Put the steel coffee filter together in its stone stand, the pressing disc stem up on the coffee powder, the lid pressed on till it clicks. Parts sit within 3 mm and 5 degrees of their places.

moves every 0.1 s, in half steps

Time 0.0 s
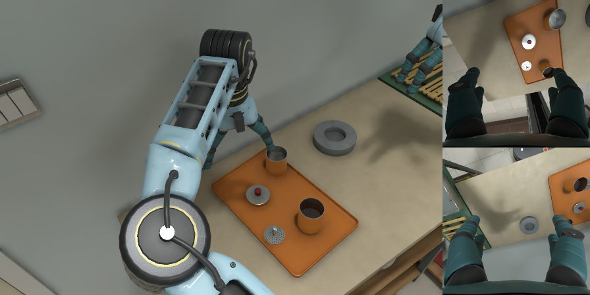C548 R596615394500600500404500471112t519434631i519566631m481566631r481434631e653573344 L495629365500600500596500529112t519566631i519434631m481434631r481566631e477586291

R501500498 L501498498
B500500504
B501501516
B502502531
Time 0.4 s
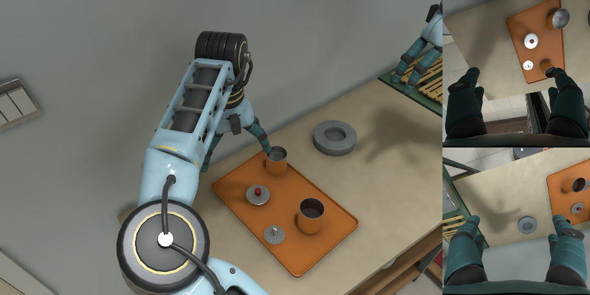C548 R592615394500600500405500468112t519434631i519566631m481566631r481434631e651573345 L491629362500600500595500532112t519566631i519434631m481434631r481566631e476586289

R498498496 B503503545
B504504557
B505504566
B505504571
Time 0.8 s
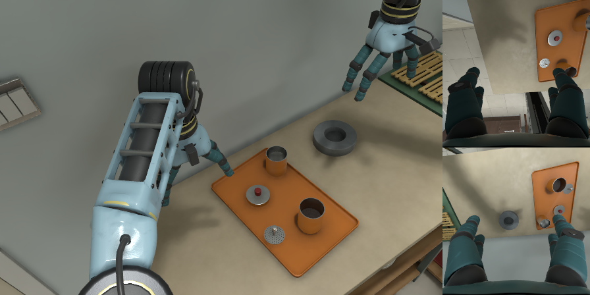C548 R564615394500600500412500452112t519434631i519566631m481566631r481434631e634573355 L471629344500600500588500548112t519566631i519434631m481434631r481566631e470586271

B505504571
B505505568
B504504562
B504503553
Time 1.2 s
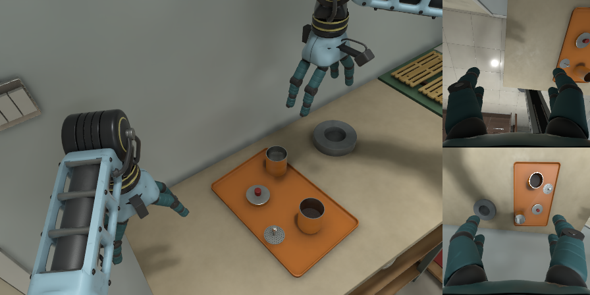C548 R535615387500600500423500436112t519434631i519566631m481566631r481434631e610573363 L453629320500600500577500564112t519566631i519434631m481434631r481566631e467586248

B503502540
B502502525
hold
hold
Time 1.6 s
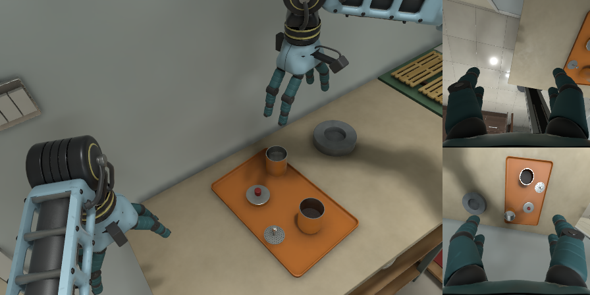C548 R526614384500600500428500431112t519434631i519566631m481566631r481434631e600573365 L448629312500600500572500569112t519566631i519434631m481434631r481566631e467586238

hold
hold
hold
hold
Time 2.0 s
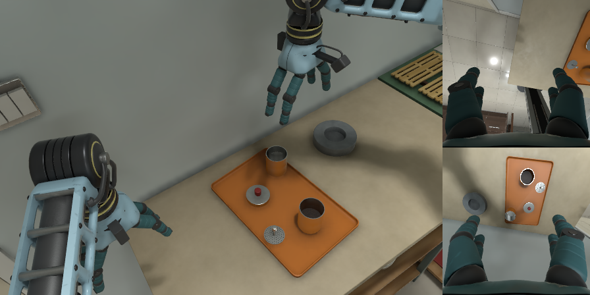C548 R527615384500600500427500431112t519434631i519566631m481566631r481434631e600573365 L449629313500600500573500569112t519566631i519434631m481434631r481566631e467586239

R500514504t500507500i500493500m500493500r500507500
R498532511t500512500i500488500m500488500r500512500
R496558521t500511500
R492578528t500511499i500489499m500489499r500511499
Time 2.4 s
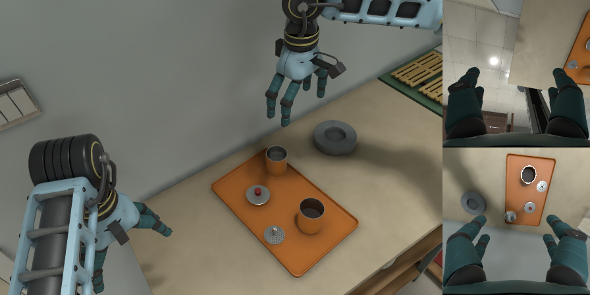C548 R526620386500600500427500431093t519446631i519555631m481555631r481445631e600575366 L449629312500600500573500569112t519566631i519434631m481434631r481566631e467586239

R488600537t500511500i500489500m500489500r500511500
R486614543t500511500i500489500m500489500r500511500
R486624548t500511500i500488500m500488500r500512500
R484630547t500507500i500490500m500490500r500510500
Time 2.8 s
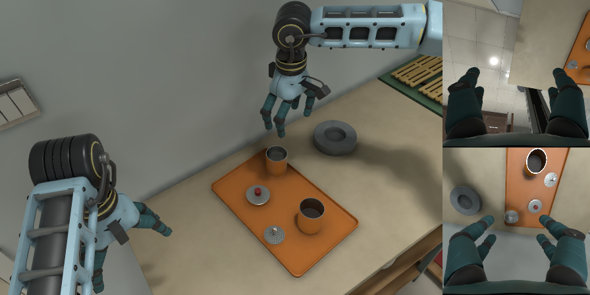C548 R523639393501600499428500431068t519459631i519542631m481543631r481458631e597582369 L449629313500600500573500569112t519566631i519434631m481434631r481566631e467586239

R483630549i500497500m500497500r500503500
R484630547t500507499i500491499m500491499r500509499
R486622543t500501500i500499500m500499500r500501500
R488610537t500499500
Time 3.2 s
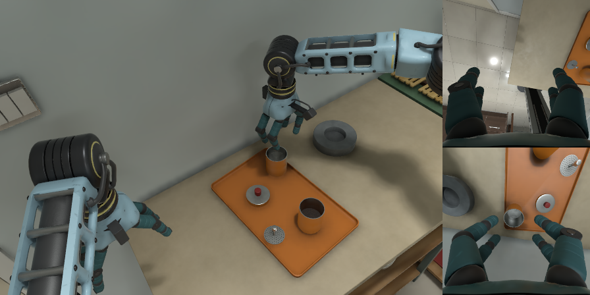C548 R520659401501600499428500431057t519464631i519537631m481537631r481463631e591593371 L449629313500600500573500569112t519566631i519434631m481434631r481566631e467586239

R492592528
R495576518
R499556509
R500538504
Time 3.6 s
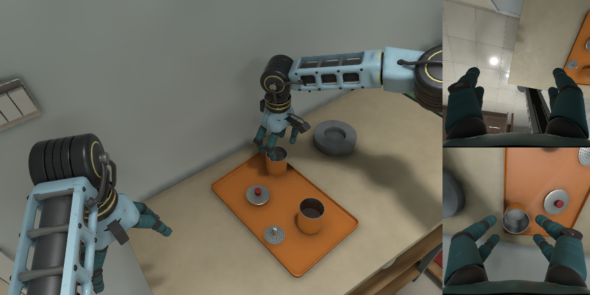C548 R519671404500600499428500431061t519461631i519538631m481538631r481462631e587600371 L449629313500600500573500569112t519566631i519434631m481434631r481566631e467586238

R502520501
hold
hold
hold
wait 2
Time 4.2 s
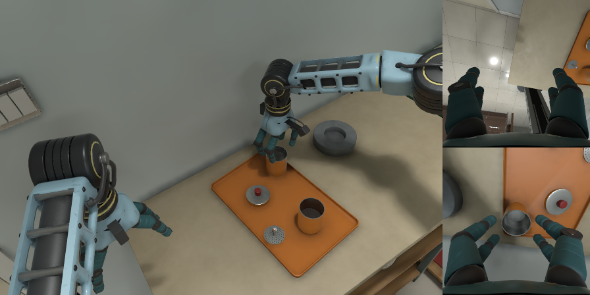C548 R519673404500600500427500431061t519461631i519538631m481538631r481462631e587601372 L449629313500600500573500569112t519566631i519434631m481434631r481566631e467586239

hold
R505496496
hold
hold
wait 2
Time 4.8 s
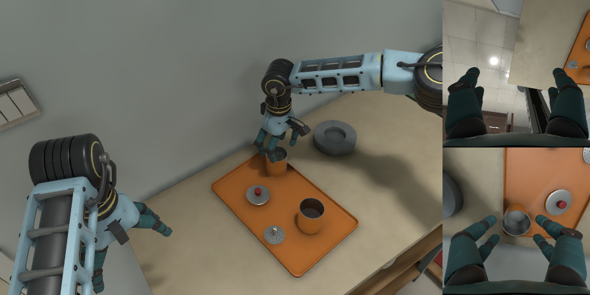C548 R519673404500600500428500431061t519461631i519538631m481538631r481462631e587601372 L449629313500600500573500569112t519566631i519434631m481434631r481566631e467586239

R503514499t500503500i500496500m500496500r500504500
R502530501t500509499i500487498m500487498r500513498
R502546501t500504499i500494499m500494499r500506499
R501552498t500499500i500502500m500502500r500498500
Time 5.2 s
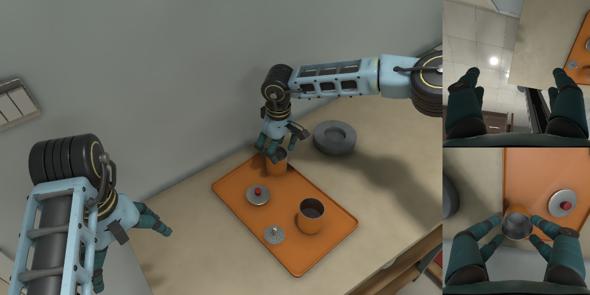C548 R519678404500600500427500431047t519467630i519530630m481530630r481470630e587603372 L449629313500600500573500569112t519566631i519434631m481434631r481566631e467586239

R502546497m500506501
R502534497502500501500m500505501
Ri500502500r500498500
Rm500501500
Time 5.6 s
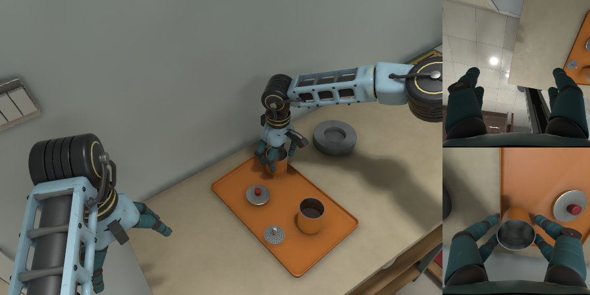C548 R519683404500600500427500431057t519463631i519536631m481536631r481464631e586606372 L449629313500600500573500569112t519566631i519434631m481434631r481566631e467586239

hold
hold
Rt500506500i500494500m500494500r500506500
Rt500503500i500495500m500496500r500505500
Rt500512498i500482497m500482497r500518497
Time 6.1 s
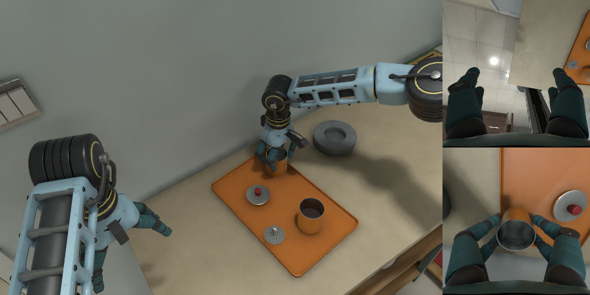C548 R519683404500600500427500431049t519467631i519532631m481533631r481468631e586606372 L449629313500600500573500569112t519566631i519434631m481434631r481566631e467586239

Rt500505500i500495500m500495500r500505500
Rt500505500i500501500m500501500r500499500
Rt500507499i500488497m500487497r500514497
Rt500518495i500470490m500470490r500530490
